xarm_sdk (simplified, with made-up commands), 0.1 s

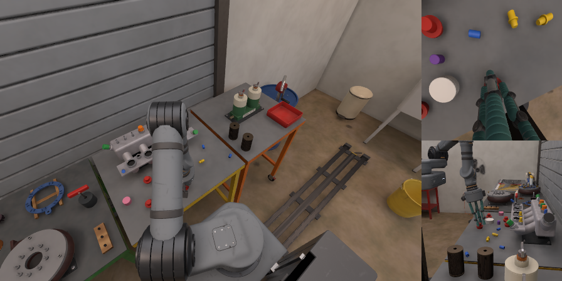R 431 -43 877, 23 -6 -97, 25 -96 12, 28. Base. Camera 2 121 1710, 52 -40 -76, -61 -79 0
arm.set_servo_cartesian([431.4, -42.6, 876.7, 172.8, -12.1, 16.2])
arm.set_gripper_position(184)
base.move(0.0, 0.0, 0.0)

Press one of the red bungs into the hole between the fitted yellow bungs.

arm.set_servo_cartesian([431.4, -42.6, 881.7, 172.8, -12.1, 16.2])
arm.set_gripper_position(2)
